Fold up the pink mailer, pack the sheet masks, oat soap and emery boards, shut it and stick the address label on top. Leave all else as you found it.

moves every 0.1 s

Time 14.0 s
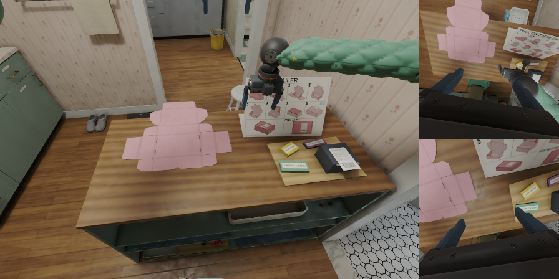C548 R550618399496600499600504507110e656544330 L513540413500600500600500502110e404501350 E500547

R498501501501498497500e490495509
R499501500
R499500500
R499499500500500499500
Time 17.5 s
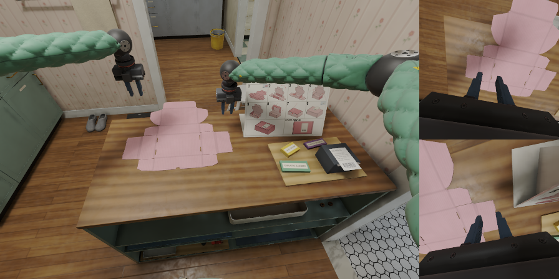C548 R522652431501600499600500510030e618559356 L419624425501600500600500508030e345545324 E500547

R491520511 L477560502
R492521510 L476560502501499500500e506529506
R492523509 L476560502501499500500e507527506
R493520508 L477555502e508527506
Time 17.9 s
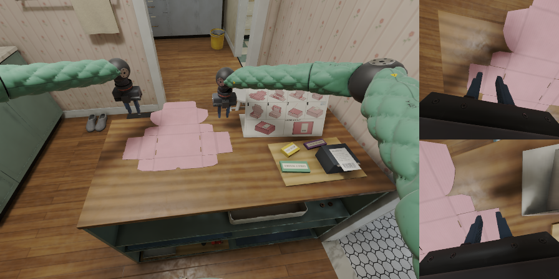C548 R519662436501600500600500510030e611565358 L409650426501600500600499509030e344556323 E500547

R494520506 L480551501500499501500e511529509
R496513505 L485537501e510522507
R498510503 L490527500e511518509
R499503501 L495512499
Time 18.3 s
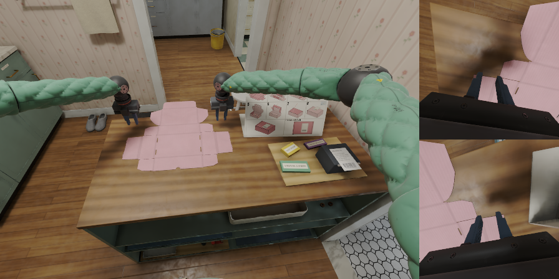C548 R517668438501600500600499510030e607569359 L403667427500600499600500510030e345564323 E500547

R500501499 L499503499501500500500
hold
hold
hold
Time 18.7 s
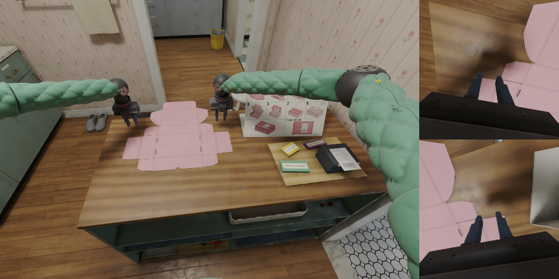C548 R516669438500600500600500510030e606569359 L402669427500600500600500510030e345564323 E500547

hold
R502499499 L501497499
R503499499 L501496498
hold
hold
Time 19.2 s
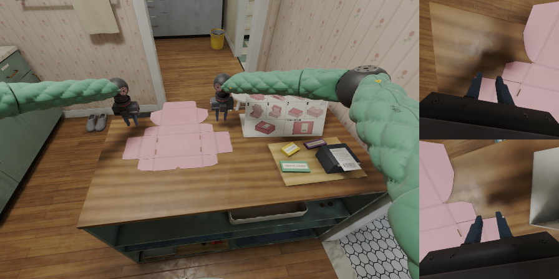C548 R517669438500600500600500510030e607569359 L402669427500600500600500510030e345564322 E500547

hold
R497510500 L505510500
R493521500 L509521501
R492528499 L510529502
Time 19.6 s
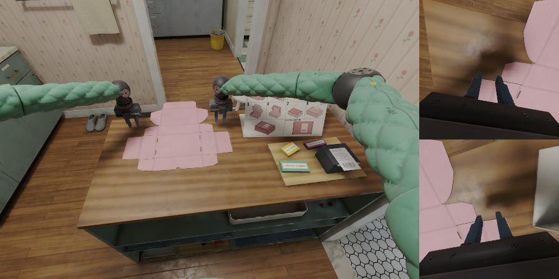C548 R515674439500600500600500510030e604572360 L403673428500600500600500509030e347567325 E500547

R494525500501499501500 L507526502
R496521499 L506521500
R499513499501500500500 L504513499e515512512
R500507499 L503506499
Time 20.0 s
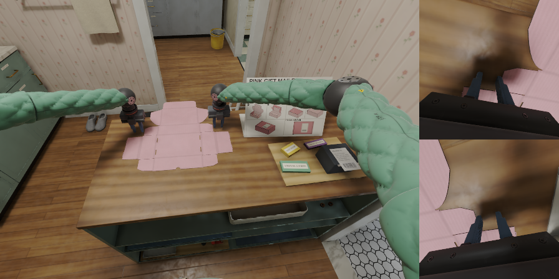C548 R513683439500600500599500510030e601578359 L406683428500600500600500510030e350572326 E500547

R499505498 L502504498
R497503498 L504502499
R496500498 L505500500
R496499498 L505497500
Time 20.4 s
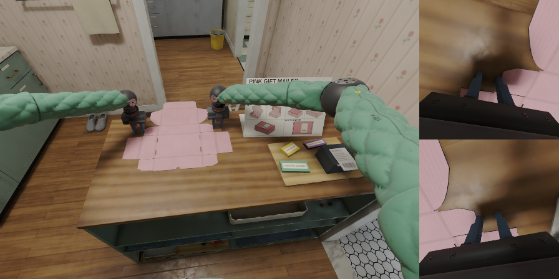C548 R512684439500600501599500510030e599579360 L406684428500600500600500510030e351572328 E500547

R498496499 L503495500
R498492499 L503491499
R497488499 L504487499
R496482498 L506482499
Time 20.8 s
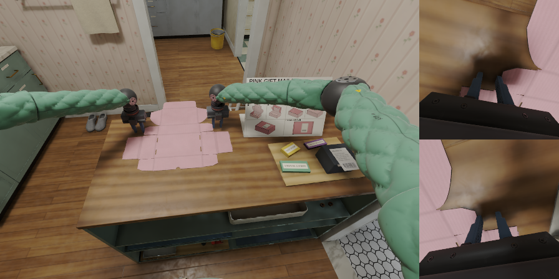C548 R512682439501600500599499510029e600577359 L407682428500600500600500510029e351571327 E500547

R494478497 L509478499
R490477497 L512476500e509495510
R488479498e485496505 L513478500
R491486498e486499504 L510486500
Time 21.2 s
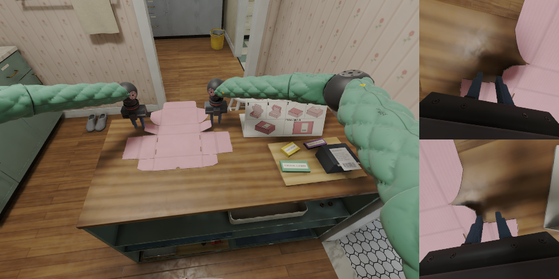C548 R509674439501600501599499510029e600573361 L410674429500600500600500510029e350567328 E500547

R495494499e487504503
hold
hold
hold
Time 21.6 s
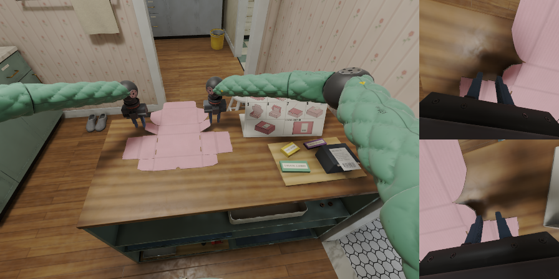C548 R508673439501600500599499510029e599572361 L410673429500600500600500510029e350567328 E500547

R509510500 L493509499
R518520500 L485520498
R516526500 L487526498
R505521500 L496520499
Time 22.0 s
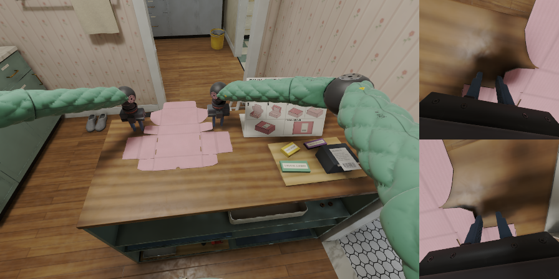C548 R513681439500600500599500510030e601576359 L406681428500600500600500510030e350570326 E500547

R498511499 L504510499
R494498497 L508497499
R491484497 L511484499
R488476497 L514476499e509494509
